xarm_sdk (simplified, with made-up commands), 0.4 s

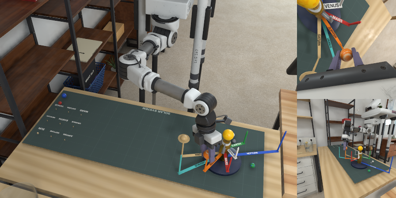R 792 316 164, 19 20 -96, 65 71 28, 32. Base. Camera 1542 305 1086, -72 -21 -66, -29 96 0
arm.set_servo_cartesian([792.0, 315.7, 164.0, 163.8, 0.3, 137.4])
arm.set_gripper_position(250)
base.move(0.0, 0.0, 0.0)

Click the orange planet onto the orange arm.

arm.set_servo_cartesian([792.8, 316.5, 152.0, 163.8, 0.3, 137.4])
arm.set_gripper_position(170)
base.move(0.0, 0.1, 0.0)
